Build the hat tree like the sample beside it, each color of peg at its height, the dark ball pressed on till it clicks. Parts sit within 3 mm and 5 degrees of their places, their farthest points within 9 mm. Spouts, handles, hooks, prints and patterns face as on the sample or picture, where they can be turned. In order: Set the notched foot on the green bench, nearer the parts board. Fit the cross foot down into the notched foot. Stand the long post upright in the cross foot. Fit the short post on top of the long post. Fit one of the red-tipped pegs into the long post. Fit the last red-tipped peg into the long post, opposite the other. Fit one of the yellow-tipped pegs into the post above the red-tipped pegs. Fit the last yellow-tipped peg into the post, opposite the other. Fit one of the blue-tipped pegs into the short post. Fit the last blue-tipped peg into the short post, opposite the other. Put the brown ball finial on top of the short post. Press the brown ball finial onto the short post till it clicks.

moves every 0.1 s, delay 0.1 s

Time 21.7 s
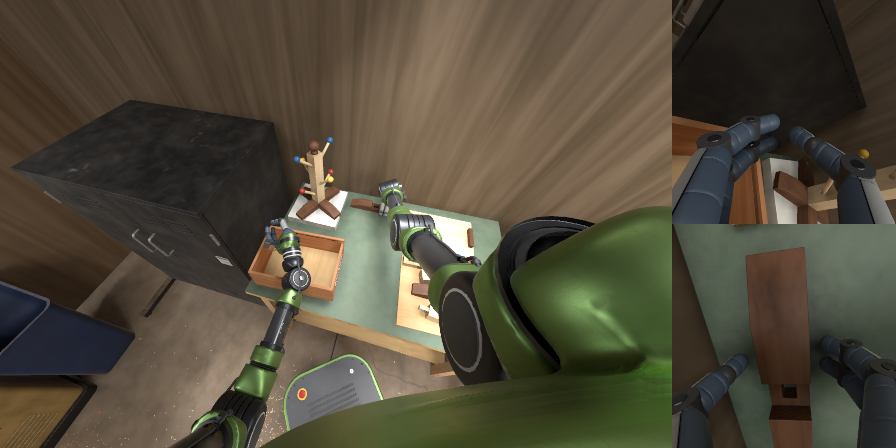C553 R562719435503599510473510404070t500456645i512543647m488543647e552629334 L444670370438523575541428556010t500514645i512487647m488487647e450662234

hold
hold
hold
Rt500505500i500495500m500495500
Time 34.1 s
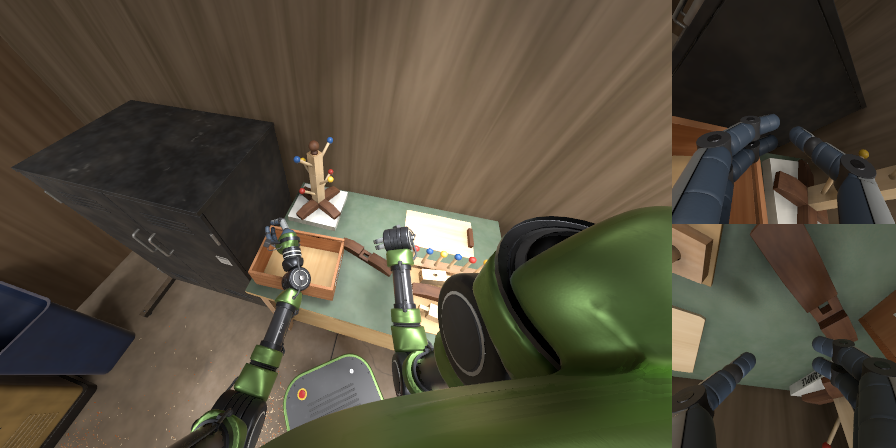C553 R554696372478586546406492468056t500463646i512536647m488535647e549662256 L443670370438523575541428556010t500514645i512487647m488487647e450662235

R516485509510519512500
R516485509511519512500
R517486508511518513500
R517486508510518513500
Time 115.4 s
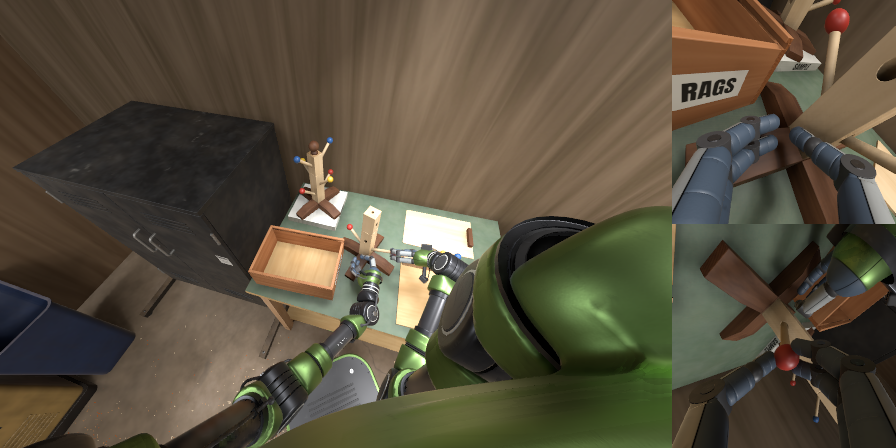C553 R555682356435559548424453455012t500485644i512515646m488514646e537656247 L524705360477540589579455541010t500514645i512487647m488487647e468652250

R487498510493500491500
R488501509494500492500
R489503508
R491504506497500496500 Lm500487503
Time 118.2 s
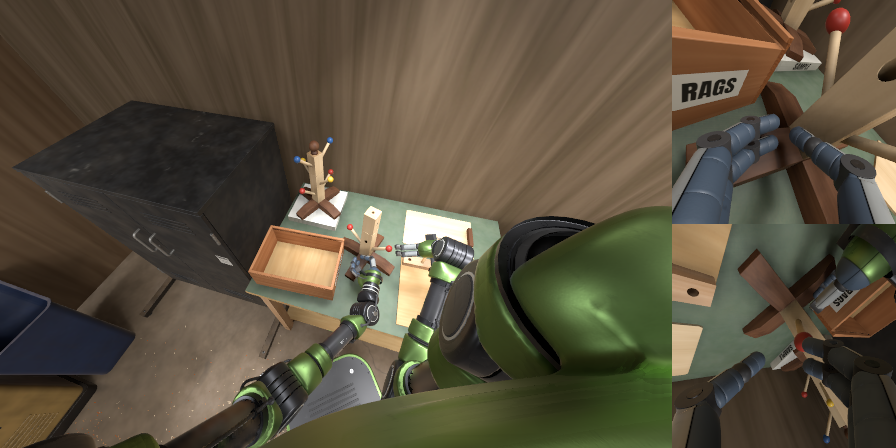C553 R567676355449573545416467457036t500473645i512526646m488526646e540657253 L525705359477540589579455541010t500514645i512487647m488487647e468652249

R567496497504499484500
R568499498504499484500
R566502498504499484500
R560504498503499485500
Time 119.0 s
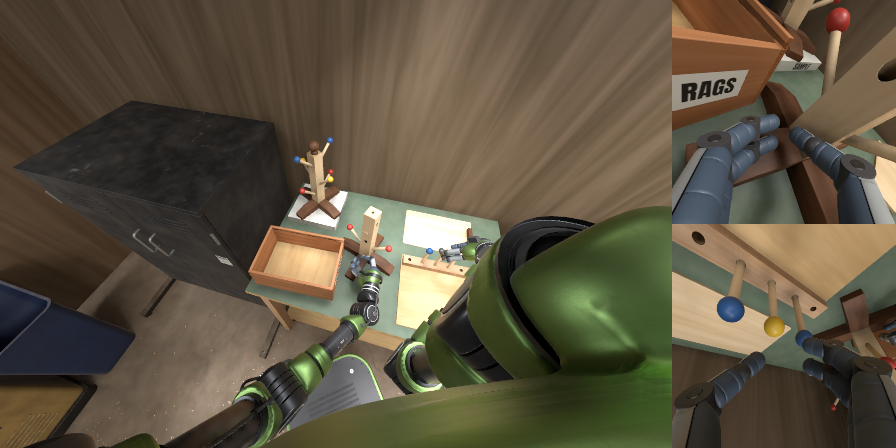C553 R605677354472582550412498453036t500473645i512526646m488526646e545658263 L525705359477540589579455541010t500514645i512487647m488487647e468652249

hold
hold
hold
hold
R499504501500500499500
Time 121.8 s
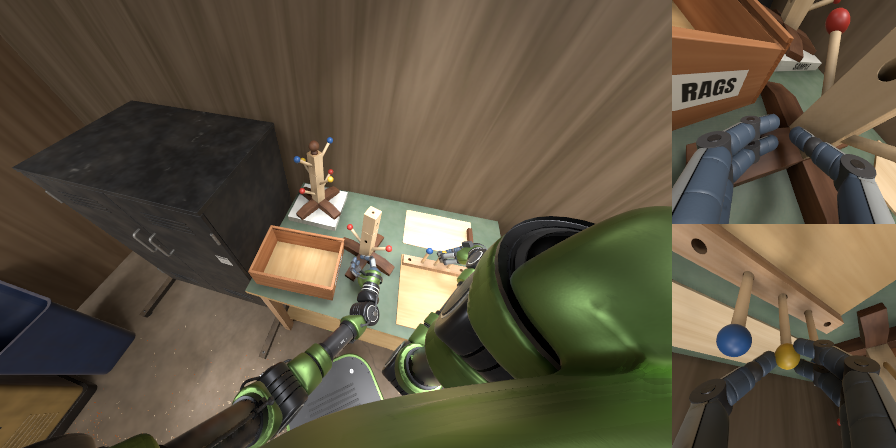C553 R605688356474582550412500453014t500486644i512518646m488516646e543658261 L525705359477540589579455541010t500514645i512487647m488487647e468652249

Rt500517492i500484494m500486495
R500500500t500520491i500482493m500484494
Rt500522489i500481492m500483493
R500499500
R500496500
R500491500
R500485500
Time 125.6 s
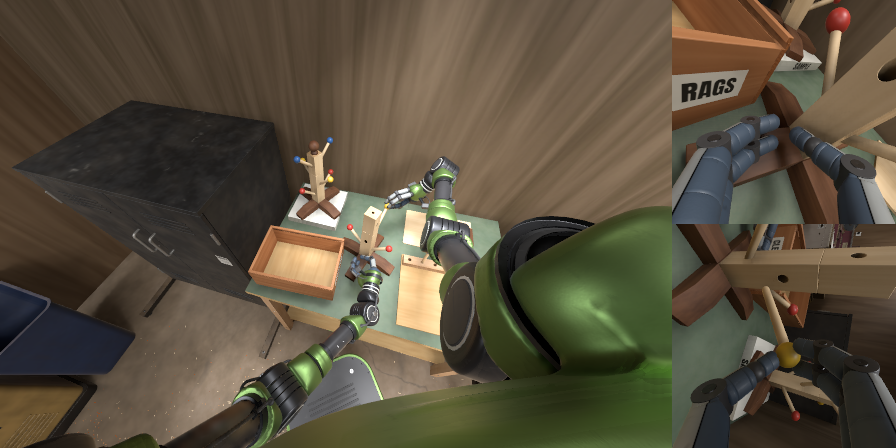C553 R555671402411537473469408476012t500488644i512517646m488515645e571624332 L525705359477540589579455541010t500514645i512487647m488487647e468652249

R501495502497500501500
R501493500495500503500
R500493498494500504500
R499494497494500505500
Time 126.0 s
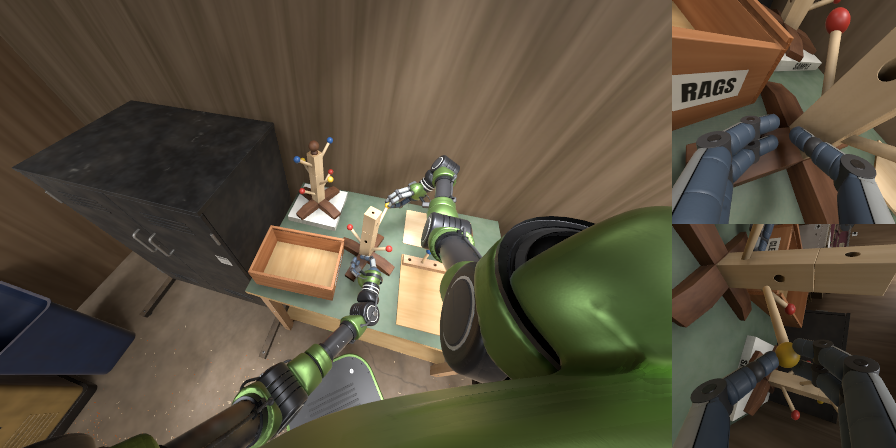C553 R556669403410534472471406479012t500487644i512517646m488515645e572621335 L525705359477540589579455541010t500514645i512487647m488487647e468652249

R497497496495500504500
R497498496496500503500
hold
hold
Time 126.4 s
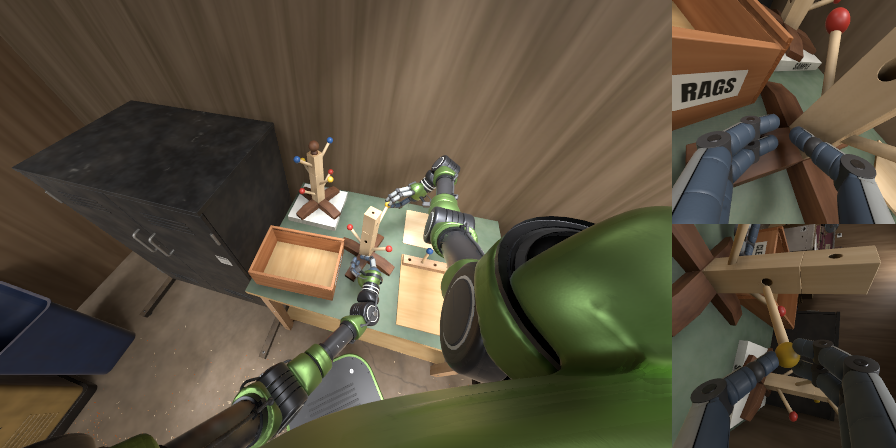C553 R555668402409528471475404484012t500487644i512517646m488515645e573619336 L525705359477540589579455541010t500514645i512487647m488487647e468652249

R499500498
Lm500485504
hold
hold
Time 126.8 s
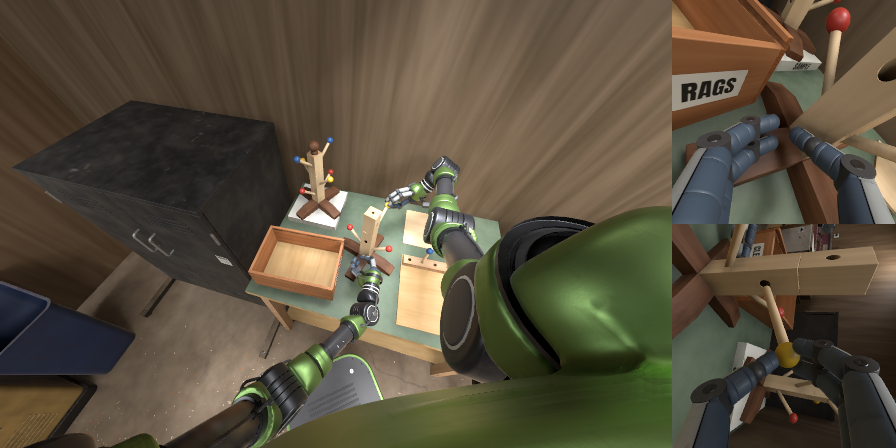C553 R555668401409528470476404485012t500487644i512517646m488515645e573620336 L525705359477540589579455541010t500514645i512487647m488487647e468652249

R499500498
R498500496501500499500
R496501494
R495502493
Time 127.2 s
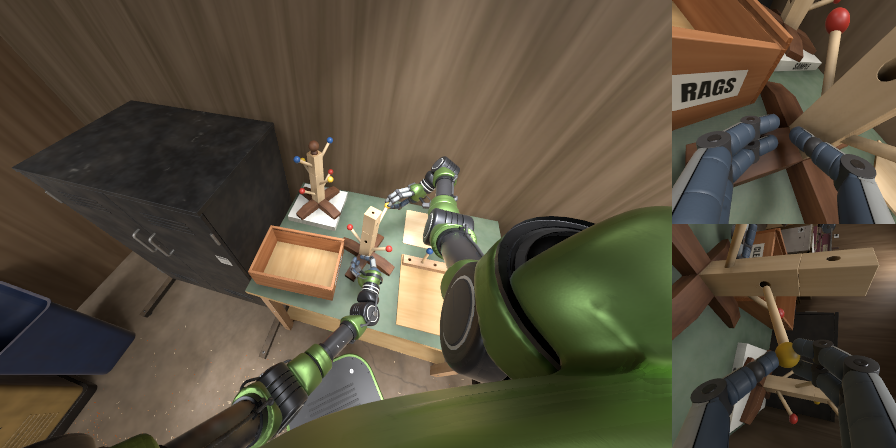C553 R554668401409528470475404485012t500487644i512517646m488515645e572622334 L525705359477540589579455541010t500514645i512487647m488487647e468652249

R494503492501500500500
R495503492
R495502492502500499500
R496500492502500499500
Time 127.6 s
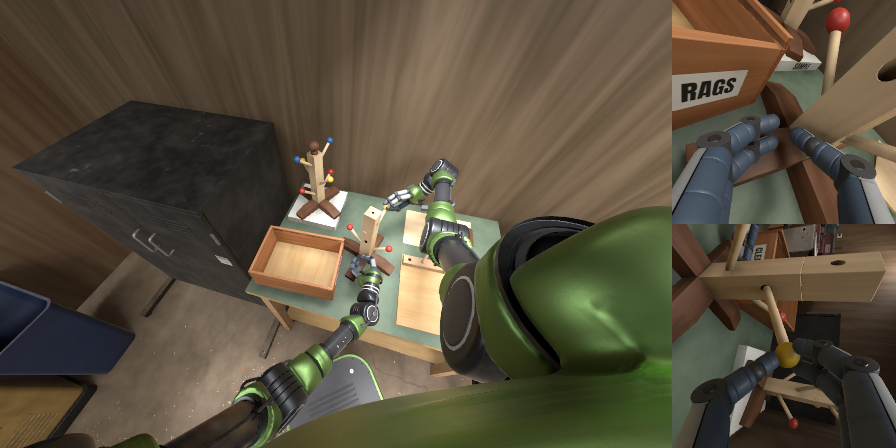C553 R553669398409529471475405484012t500487644i512517646m488515645e570627330 L525705359477540589579455541010t500514645i512487647m488487647e468652249

R497499491502500499500
R497499492502500499500
R497500493
hold
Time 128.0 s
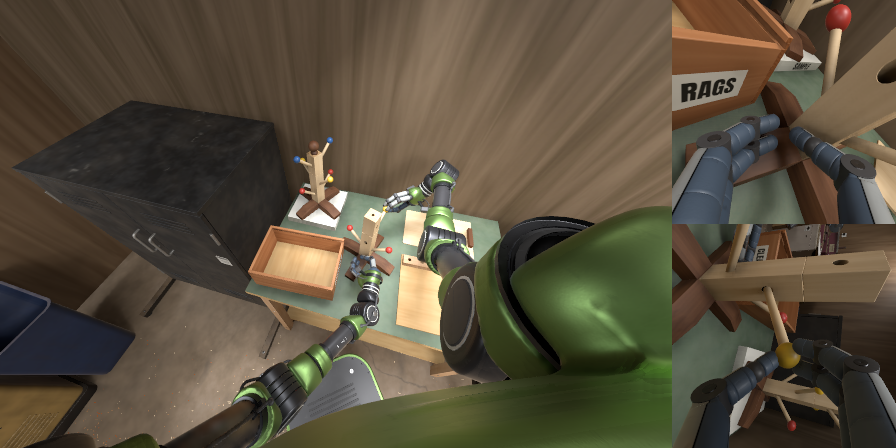C553 R552669396409531472473406481012t500487644i512517646m488515645e569630327 L525705359477540589579455541010t500514645i512487647m488487647e468652249

Lm500486503
hold
hold
R497502497500499499500t500524487i500475488m500478489
R496502497501498498500t500526486i500474487m500477488
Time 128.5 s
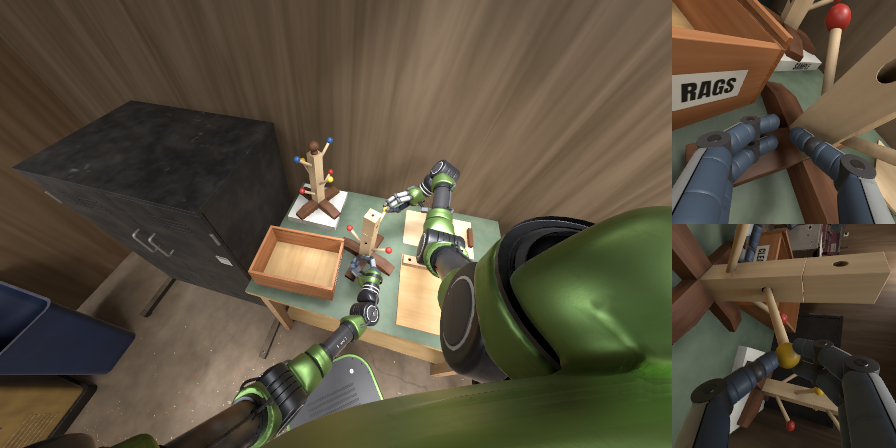C553 R552668396409532472473406481011t500487644i512517645m488515645e569631327 L524705359477540589579455541010t500514645i512487647m488487647e468652249

R495500496502498497500
R494498494504499496500i500474487
R493496492506500495500
R492495490508500493500
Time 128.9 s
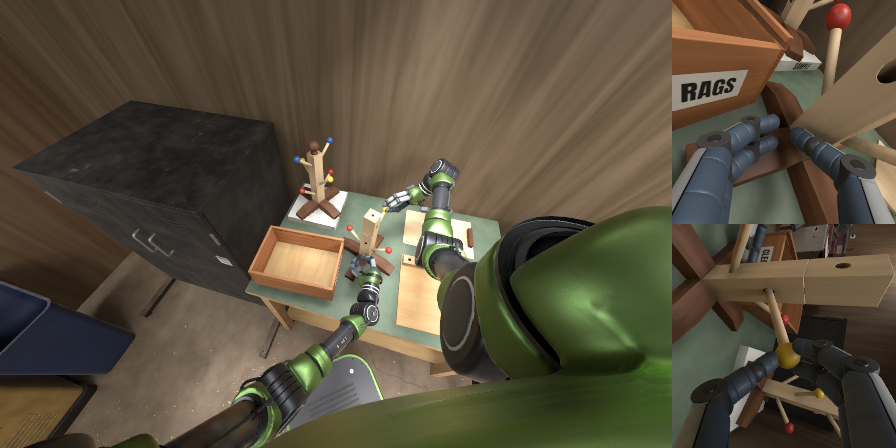C553 R551668395411537473469408476011t500487644i512516645m488514645e567633324 L524705359477540589579455541010t500514645i512487647m488487647e468652249

R491495489509499493500 Lm500486504
R490495488509499493500
R490497488509499494500
R491499488508500494500
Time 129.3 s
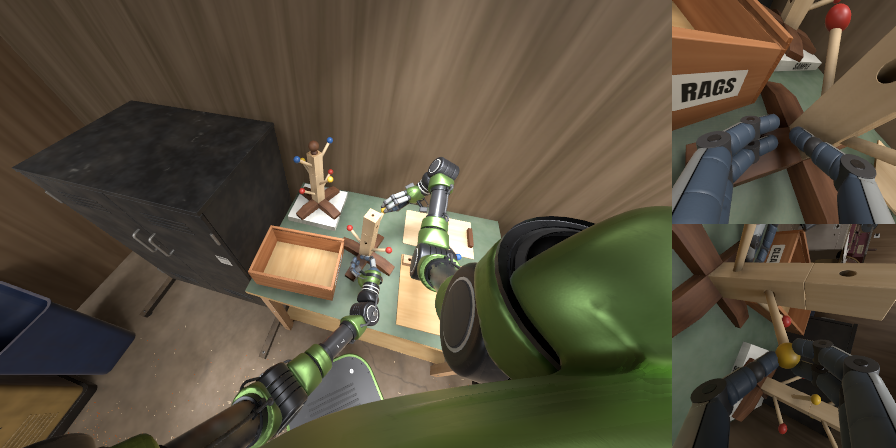C553 R549665392415547477462414466011t500487644i512516645m488514645e564639318 L524705359477540589579455541010t500514645i512487647m488487647e468652249

R491501488506500495500
R492503489505500496500
R493505491
R493506492502499499500
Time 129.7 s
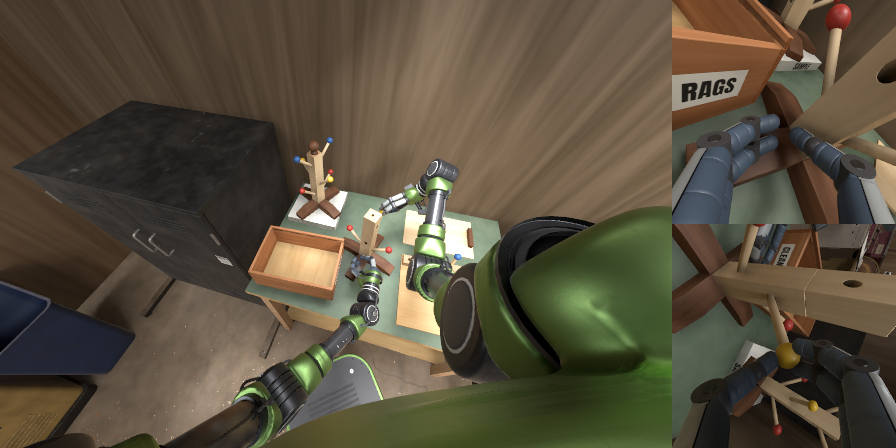C553 R547665389417552481457419461011t500487644i512516645m488514645e562643313 L525705359477540589579455541010t500514645i512487647m488487647e468652249

R494506494
R495506495
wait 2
R498503498499500499500t500522488i500482493m500483493
R499501499t500508497i500493498m500494498
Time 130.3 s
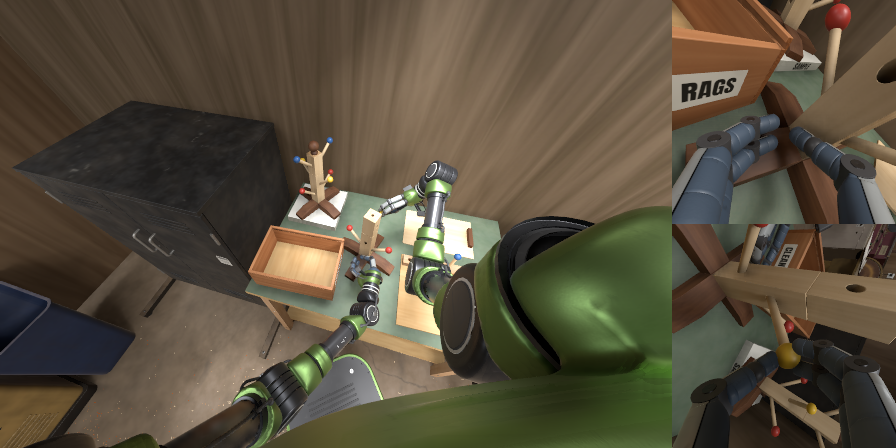C553 R547666389417553482458419459011t500488643i512516645m488515644e561644312 L524705359477540589579455541010t500514645i512487647m488487647e468652249

R499500500t500499500i500501500m500501500
Rt500498500i500501500m500501500 Lm500486503
Rt500497500i500502500m500503500
Rt500496500i500503500m500503500
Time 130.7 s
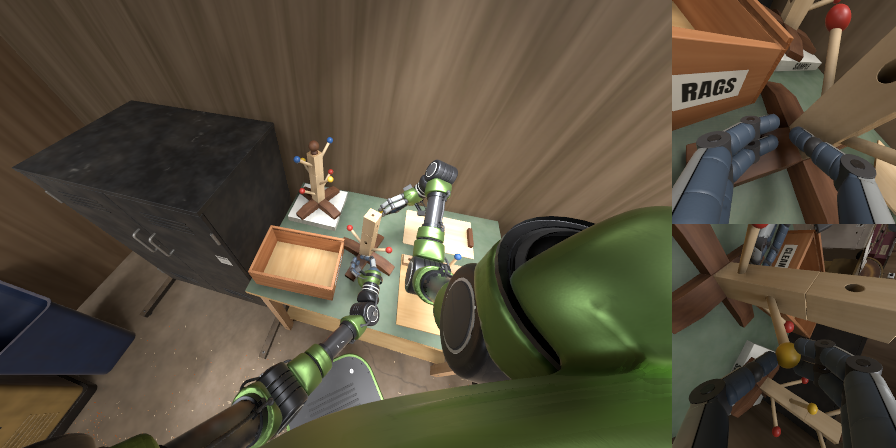C553 R547665389417553481457419460016t500485644i512519646m488517645e561644313 L525705359477540589579455541010t500514645i512487647m488487647e468652249

Rt500489501i500508500m500509501
Rt500489501m500509501
Rt500493501i500504500m500506501
Rt500497501i500501501m500502501
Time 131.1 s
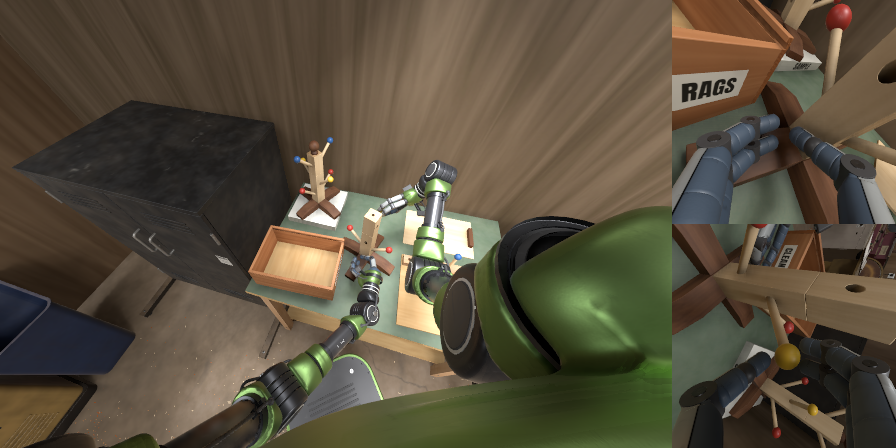C553 R547666389418553481457419460034t500475645i512526646m488525646e561644313 L525705359477540589579455541010t500514645i512487647m488488647e468652249

R502498501
R504496502
R511493504502500500500
R521490505504501499500
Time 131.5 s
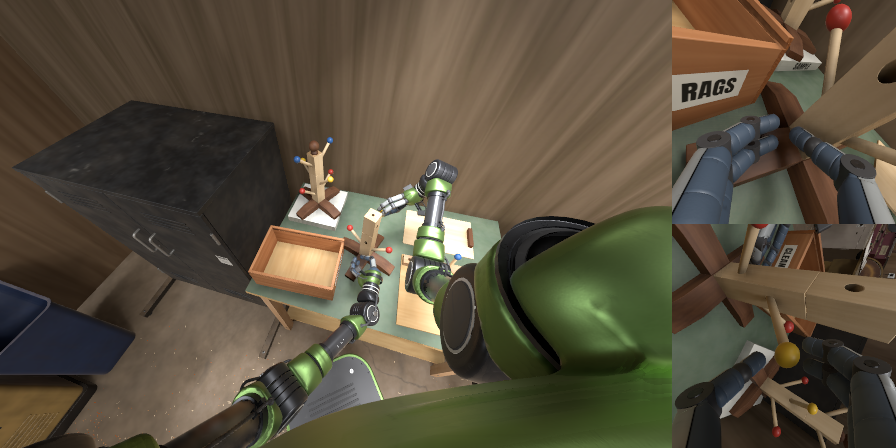C553 R548665389418553481457419460036t500473646i512526647m488526647e562643313 L525705359477540589579455541010t500514645i512487647m488487647e468652249

R534489503506503497500
R546492498508505495500
R556497490508506493500
R561502482508506492500
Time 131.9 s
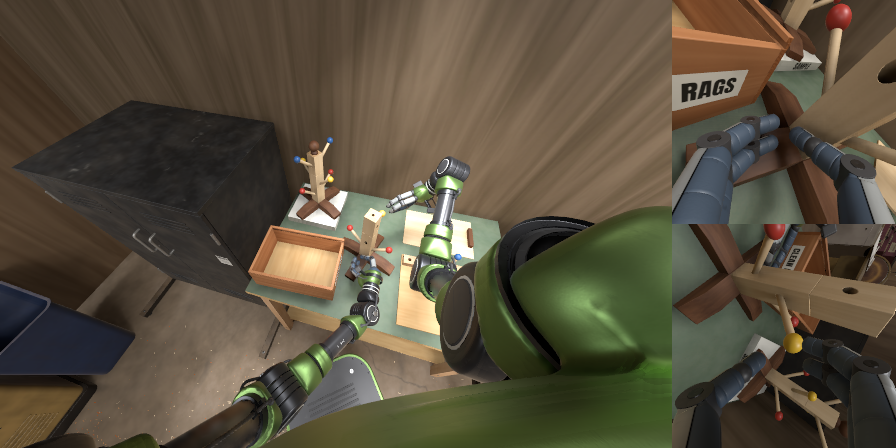C553 R560662390419558488452424456036t500473646i512526647m488526647e567643312 L525705359477540589579455541010t500514645i512487647m488487647e468652249

R563506476507506491500 Lm500485504
R563509472506506490500
R563510469506506490500
R562510468505506490500
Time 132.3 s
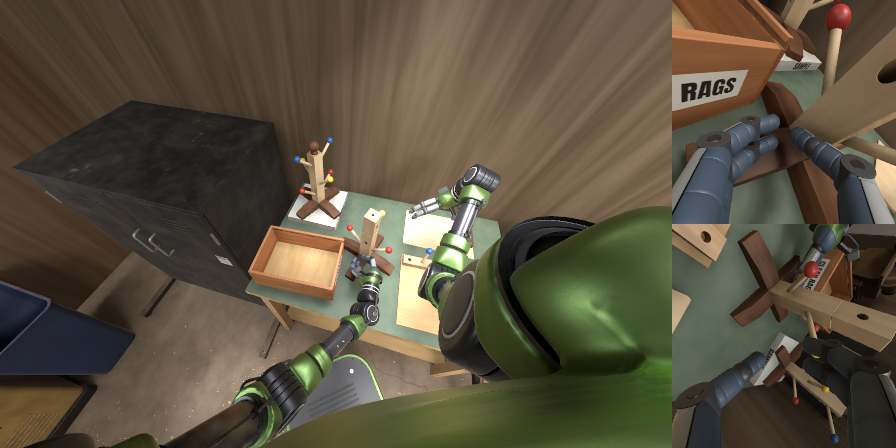C553 R582664382425566499441433454036t500473646i512526647m488526647e572646304 L525705359477540589579455541010t500514645i512487647m488487647e468652249

R561509467505506490500
R560509466505506490500
R560509465505506490500 Lm500486503
R560509465505506489500
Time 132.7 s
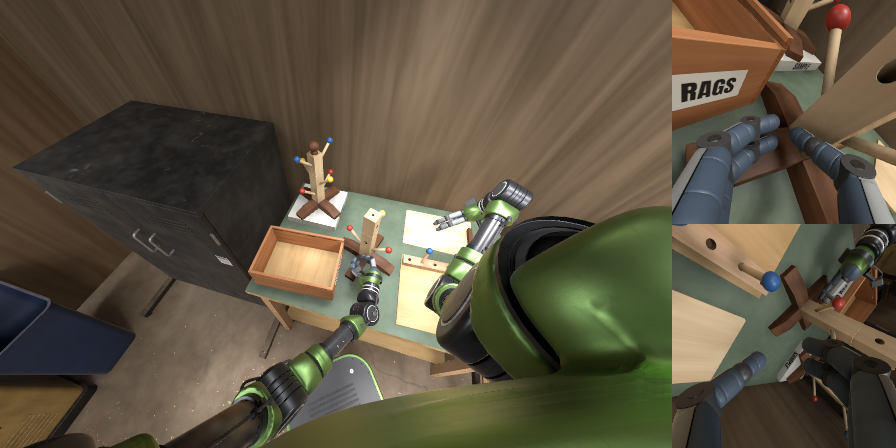C553 R603667371434574509431444455036t500473646i512526647m488526647e576648296 L525705359477540589579455541010t500514645i512487647m488487647e468652249

R560509464505506489500
R559509463506507489500
R558509463506507488500
R557510463506507488500
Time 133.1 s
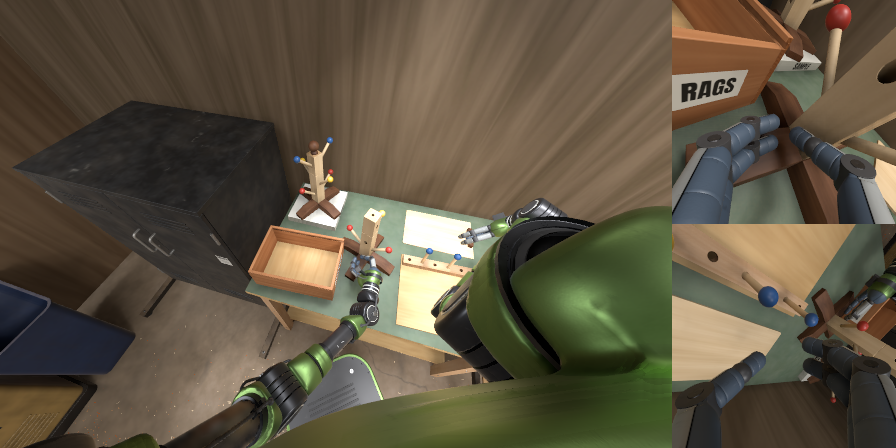C553 R624671359444581519421456457036t500473646i512526647m488526647e579649289 L524705359477540589579455541010t500514645i512487647m488487647e468652249

R552512467505507488500
R543515472505506489500
R530515481504505491500
R517514489503503493500
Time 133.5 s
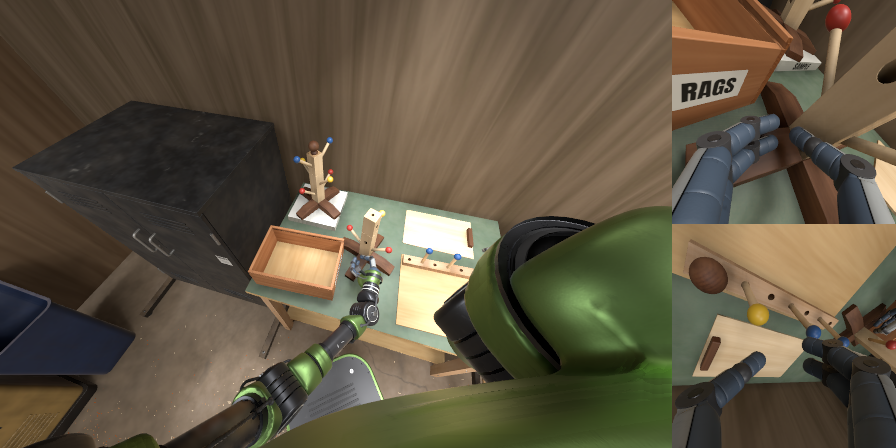C553 R641675348457586529413470461036t500473646i512526647m488526647e580650283 L524705359477540589579455541010t500514645i512487647m488487647e468652249

R507510495
hold
hold
hold
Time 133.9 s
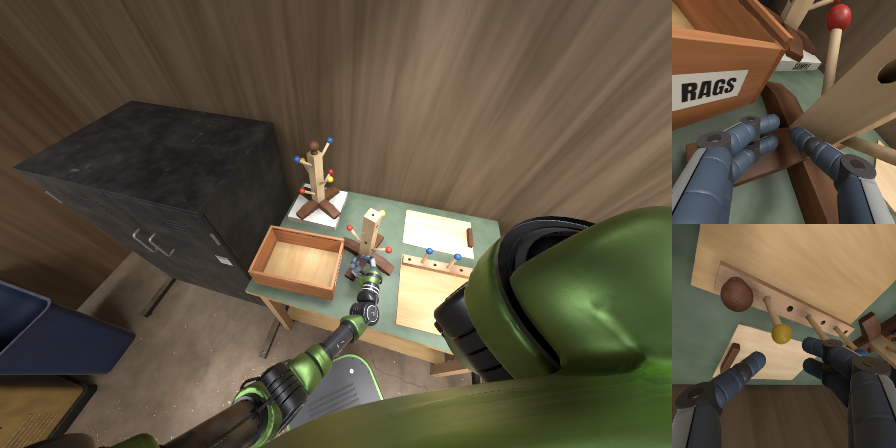C553 R645678346462587531411475462036t500473646i512526647m488526647e578651282 L524705359477540589579455541010t500514645i512487647m488487647e468652249

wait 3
R499500501
hold
hold
R498504501
R497509501500501500500
R495517502
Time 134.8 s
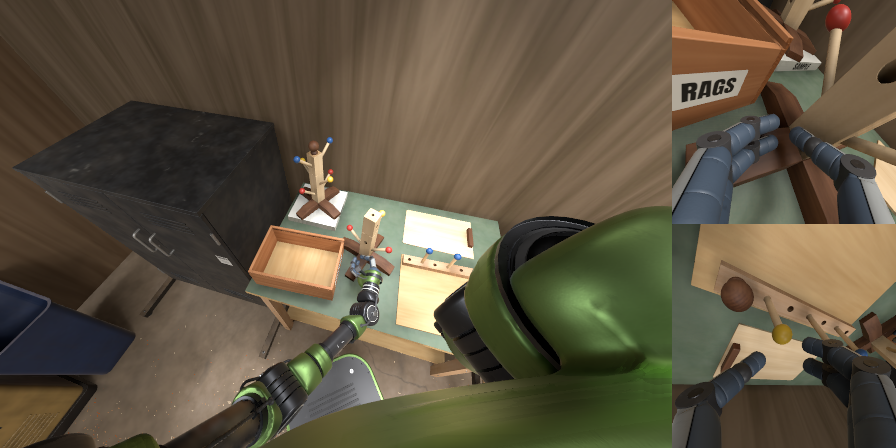C553 R644679346462587531411475462036t500473646i512526647m488526647e578651282 L524705359477540589579455541010t500514645i512487647m488487647e468652249

R495522503
R495522503
R496517503
hold
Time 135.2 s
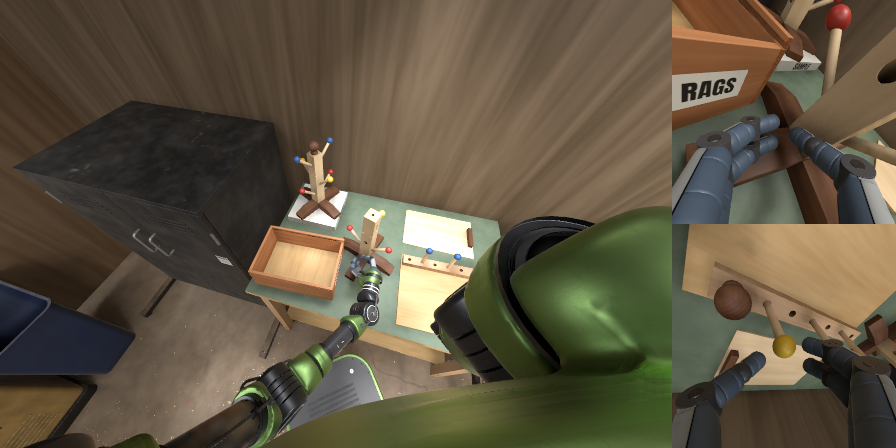C553 R643686347462587531411474463036t500473646i512526647m488526647e575652281 L524705359477540589579455541010t500514645i512487647m488487647e468652249

R499504501
hold
hold
hold
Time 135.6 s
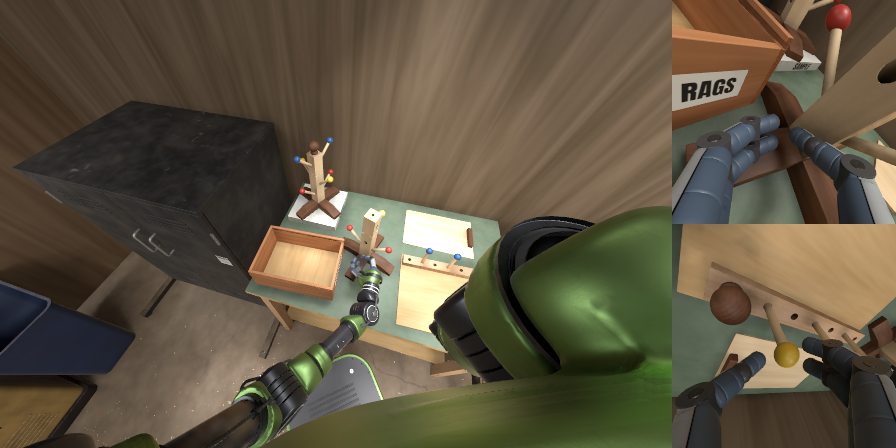C553 R643688347462587531411475463036t500473646i512526647m488526647e575652281 L524705359477540589579455541010t500514645i512487647m488487647e468652249

R499500500t500505500i500495500m500495500
R499501499
Rt500505500i500494500m500495500
Rt500505500i500494500m500495500
Rt500505500i500494500m500495500
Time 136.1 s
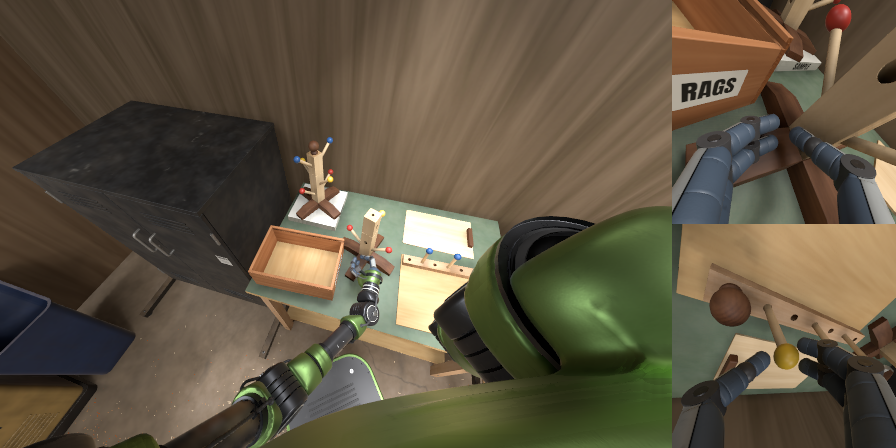C553 R643688347462587531411475463024t500479646i512520647m488520647e575652281 L524705359477540589579455541010t500514645i512487647m488487647e468652249

Rt500505500i500494500m500495500
Rt500505500i500494500m500495500
Rt500501500i500499500m500499500
Rt500510496i500492497m500493497 Lm500485504
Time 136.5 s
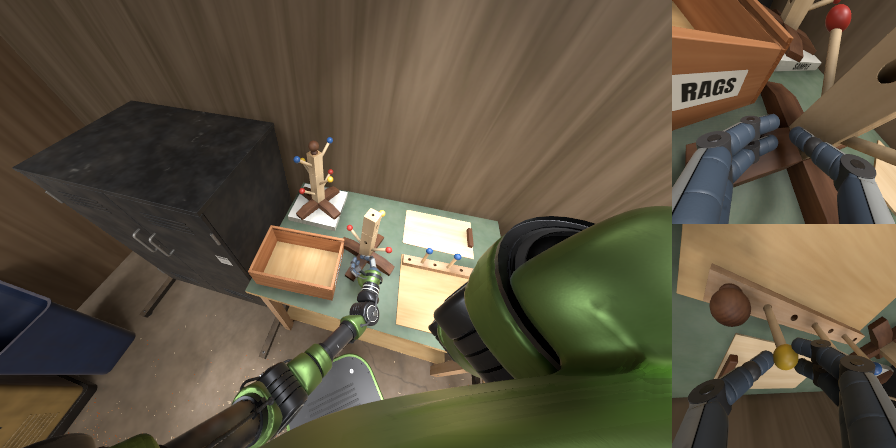C553 R643688347462587531411475463017t500482646i512516648m488517647e575652281 L524705359477540589579455541010t500514645i512487647m488487647e468652249

Rt500519491i500485493m500486494
Rt500525487i500480491m500481492
Rt500523488
Ri500480491m500481492
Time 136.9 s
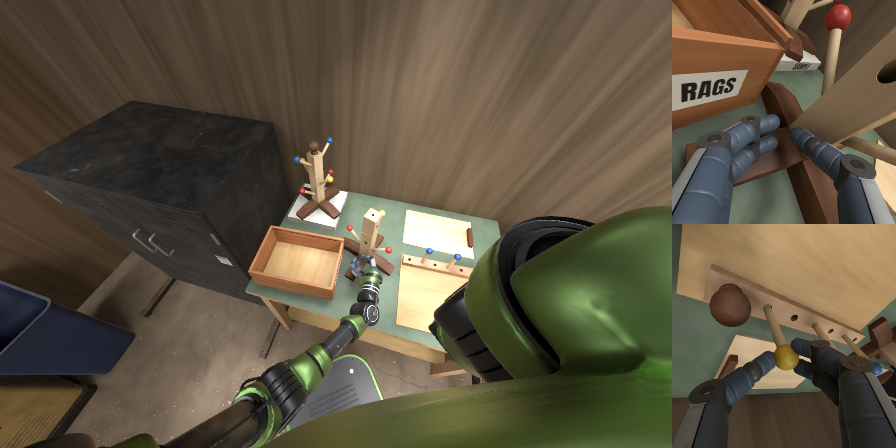C553 R642688347462587531411474463013t500485644i512515647m488515646e575652281 L524705359477540589579455541010t500514645i512487647m488487647e468652249

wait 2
R500497501
R500493501
R500487501
R499481500
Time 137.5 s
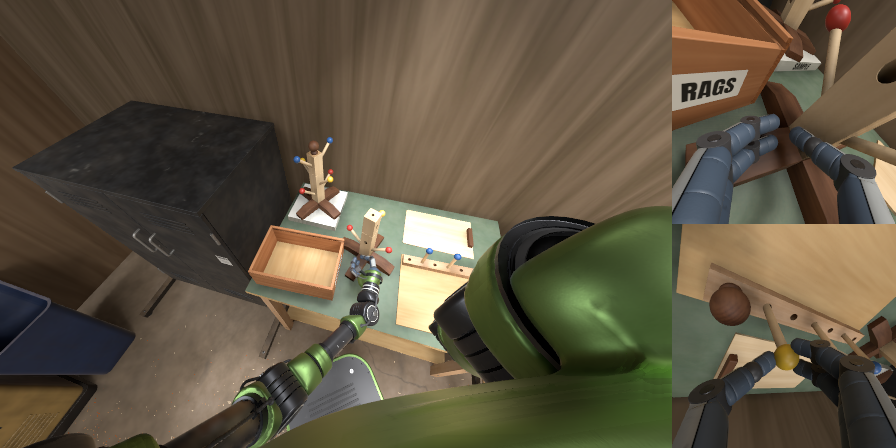C553 R643687347462587531411474463013t500485644i512515647m488515646e575652281 L524705359477540589579455541010t500514645i512487647m488487647e468652249

R498477501500499499500 Lm500486503
R496475503500498497500
R490476507501496493500
R483478511501493489500
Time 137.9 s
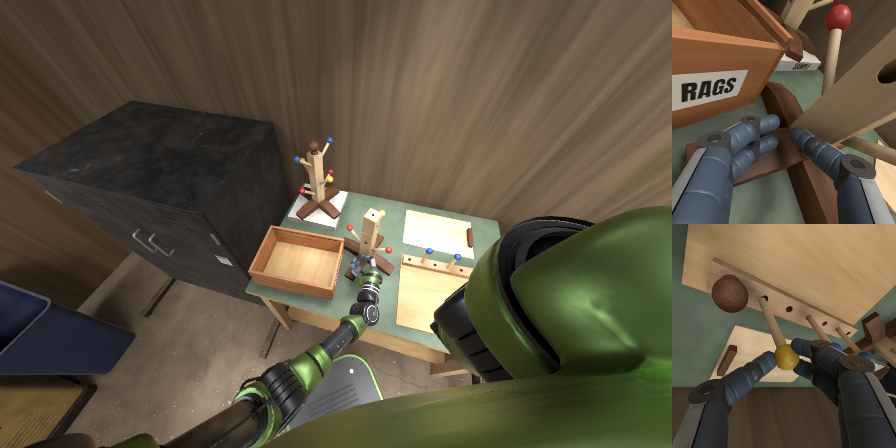C553 R642679348463588531411476462013t500485644i512515647m488515646e575652282 L524705359477540589579455541010t500514645i512487647m488487647e468652249

R473482516502490485500
R465486521502488482500
R457489524503487481500
R452491525503487480500
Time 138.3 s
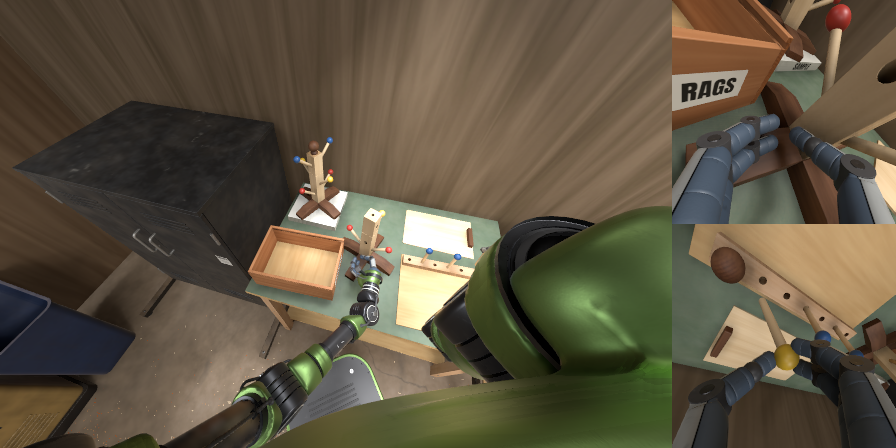C553 R633673353477593529413493451013t500485644i512515647m488515646e566655280 L524705359477540589579455541010t500514645i512487647m488487647e468652249

R449492524504486480500
R446493522504486480500
R442493518503486481500
R438493514503485481500
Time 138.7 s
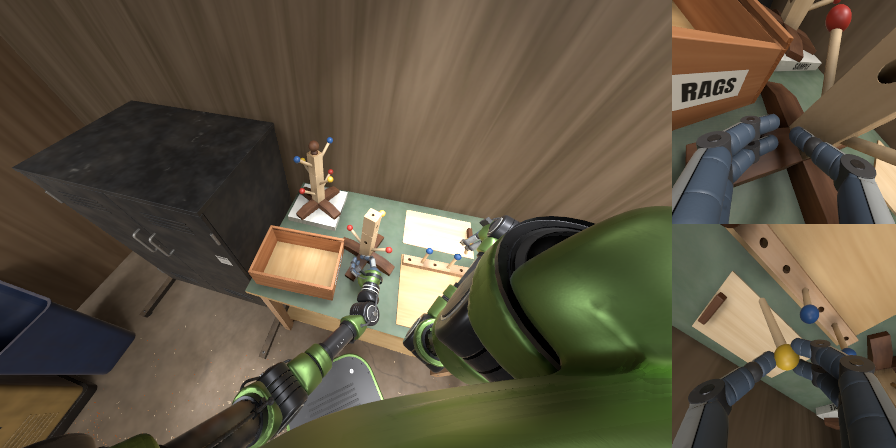C553 R616670361495595530423515438013t500485644i512515647m488515646e554658273 L525705359477540589579455541010t500514645i512487647m488487647e468652249

R435491508503485481500
R433490503503485482500t500521490i500479490
R432489498502485483500
R431488494502485484500
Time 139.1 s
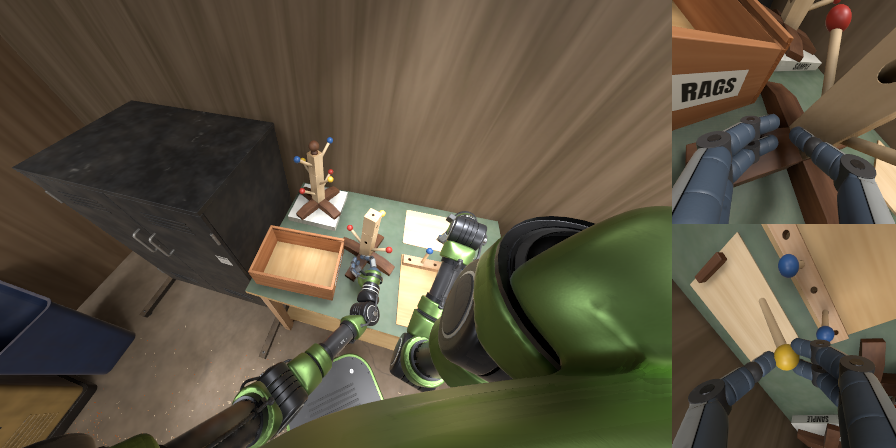C553 R594667364511594533441533427013t500485644i512515647m488515646e545658260 L525705359477540589579455541010t500514645i512487647m488487647e468652249

R430488490501486484500
R431488486501487485500
R432488483500488486500
R433489480500489487500
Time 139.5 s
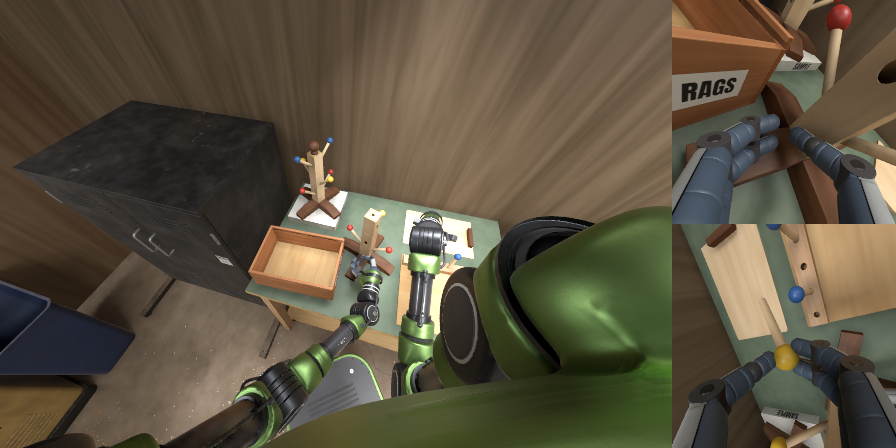C553 R571663361523590537461544419013t500485644i512515647m488515646e547657247 L525705359477540589579455541010t500514645i512487647m488487647e469652249

R433489477501490488500
R434490475501491488500
R435490473502492490500
R435490471502492491500
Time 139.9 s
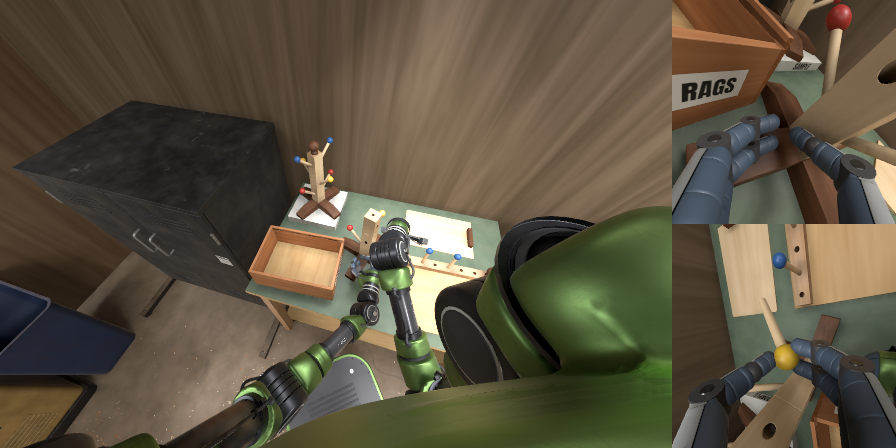C553 R548659353532585541478549416013t500485644i512515647m488515646e557655243 L525705359477540589579455541010t500514645i512487647m488487647e469652249

R436491470502491494500
R436492470503489496500
R438496472503487498500
R442501476504485499500 Lm500485504
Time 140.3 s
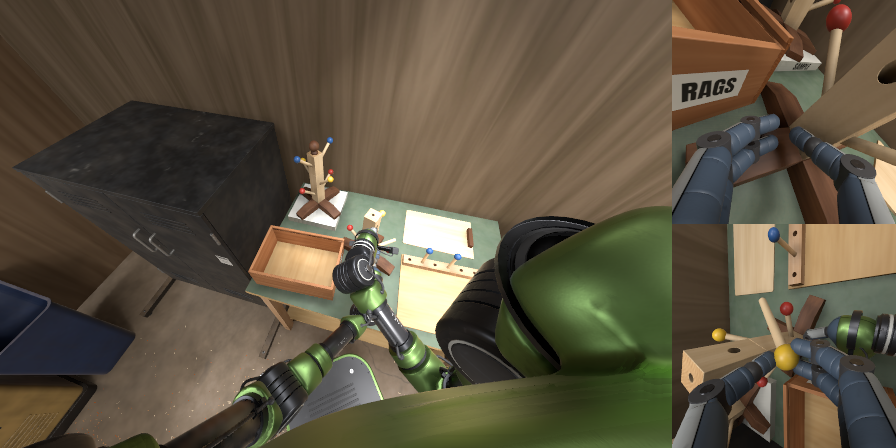C553 R529656345534581547490553416013t500485644i512515647m488515646e563655248 L525705359477540589579455541010t500514645i512487647m488487647e468652249

R452512485505483500500
R464523494505483500500
R481533502504485500500
R494536506503489499500
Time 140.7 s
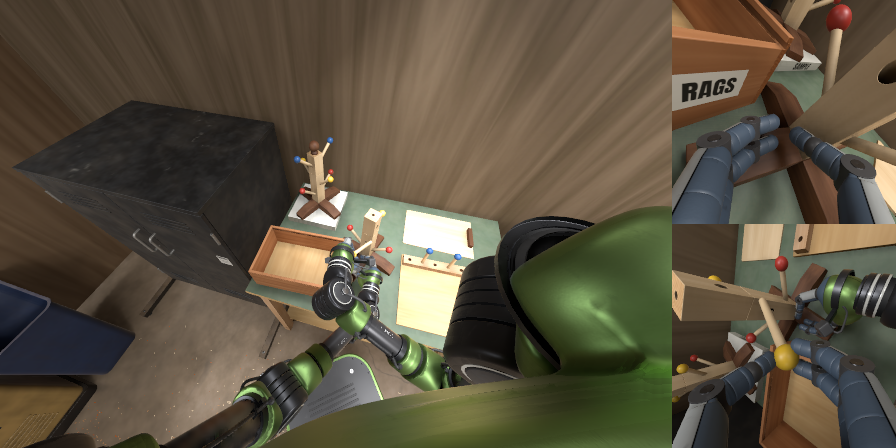C553 R511659339525577559509559420013t500485644i512515647m488515646e570654251 L525705359477540589579455541010t500514645i512487647m488487647e469652249

R502530507502493500500
R504520506501496500500
R503510504 Lm500485503
hold
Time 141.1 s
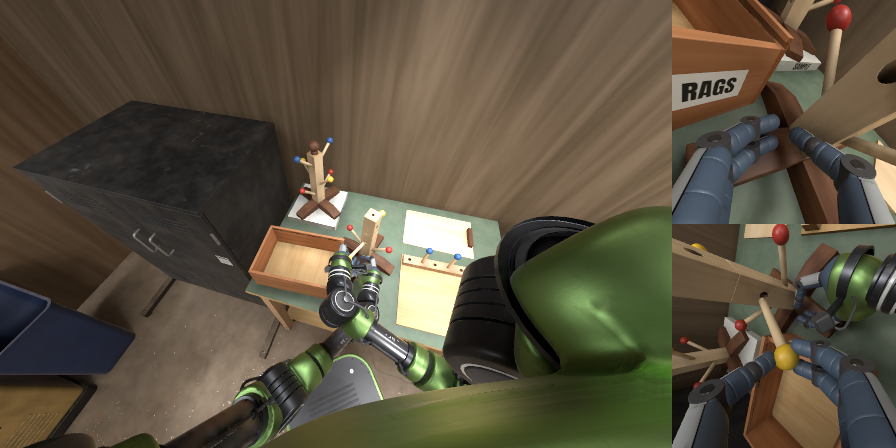C553 R510668341520575563515561422013t500485644i512515647m488515646e574653248 L525705359477540589579455541010t500514645i512487647m488487647e468652249

hold
hold
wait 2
R501501502499501500500
R502501504
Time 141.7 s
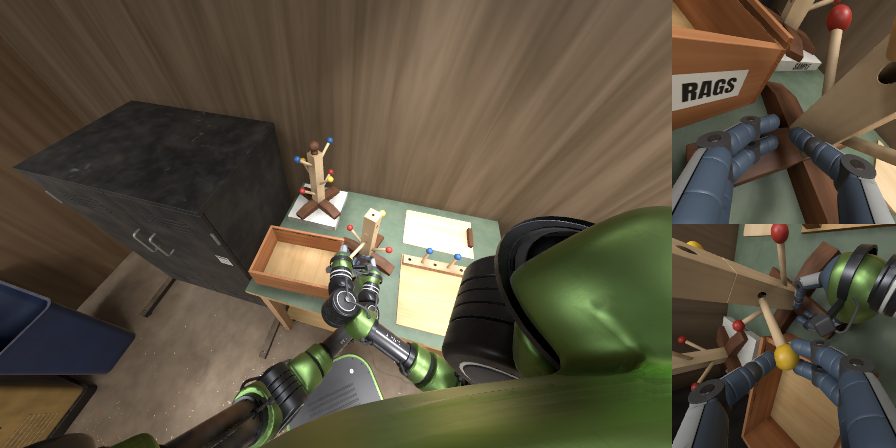C553 R511669341520575563516561422013t500485644i512515647m488515646e574653247 L525705359477540589579455541010t500514645i512487647m488488647e468652249

R503502507498502500500 Lm500484503
R504502508498502501500
R505503509498502501500t500521491i500478489
R505503508
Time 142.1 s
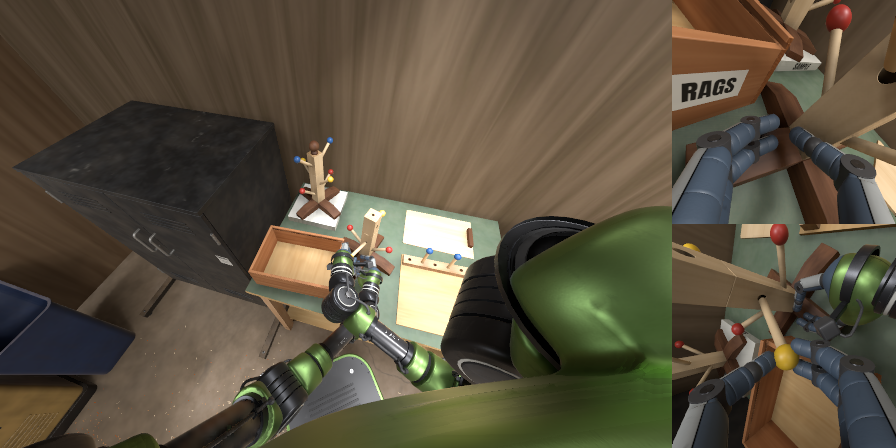C553 R512670343521577561513559421013t500485644i512515646m488515646e572653247 L525705359477540589579455541010t500514645i512487647m488487647e468652250

R505501508
R505499508498500501500
R505497508497500502500
R506496508496500503500 Lm500484504
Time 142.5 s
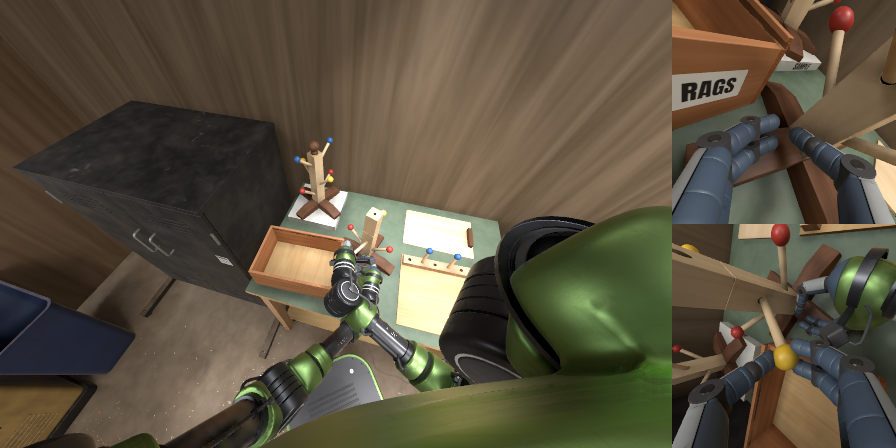C553 R514670346520578559512558419013t500484645i512514646m488515646e570653246 L525705359477540589579455541010t500514645i512487647m488487647e469652250

R505497507496500503500
R505498506
R504499505
R503501504499500500500
